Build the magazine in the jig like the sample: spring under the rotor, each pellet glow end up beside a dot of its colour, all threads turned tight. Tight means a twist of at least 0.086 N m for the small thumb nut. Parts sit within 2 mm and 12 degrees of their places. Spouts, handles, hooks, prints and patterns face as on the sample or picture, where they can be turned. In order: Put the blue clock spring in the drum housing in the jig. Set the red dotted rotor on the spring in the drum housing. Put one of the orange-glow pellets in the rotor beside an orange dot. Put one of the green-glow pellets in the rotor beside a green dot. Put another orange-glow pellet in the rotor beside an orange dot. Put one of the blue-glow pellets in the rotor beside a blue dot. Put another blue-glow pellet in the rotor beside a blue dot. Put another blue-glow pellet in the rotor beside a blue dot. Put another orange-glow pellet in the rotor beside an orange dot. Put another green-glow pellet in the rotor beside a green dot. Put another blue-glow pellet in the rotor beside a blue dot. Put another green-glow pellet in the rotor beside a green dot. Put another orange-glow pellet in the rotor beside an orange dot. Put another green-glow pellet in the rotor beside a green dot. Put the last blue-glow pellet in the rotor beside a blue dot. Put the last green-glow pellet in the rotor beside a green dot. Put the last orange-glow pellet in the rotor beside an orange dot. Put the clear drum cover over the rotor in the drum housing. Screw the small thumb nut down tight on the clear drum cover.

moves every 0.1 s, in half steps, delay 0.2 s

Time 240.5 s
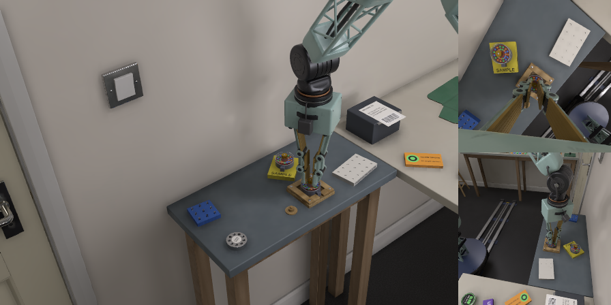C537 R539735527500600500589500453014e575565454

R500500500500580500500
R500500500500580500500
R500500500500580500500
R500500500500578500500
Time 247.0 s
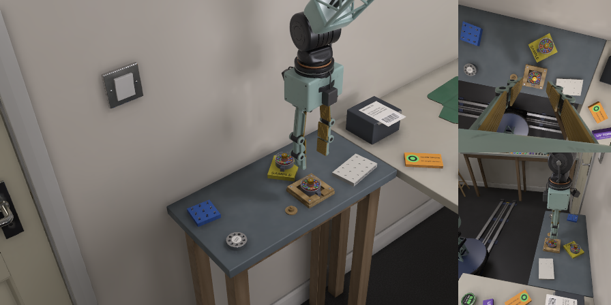C537 R539717527500600500577500564070e579554447

done
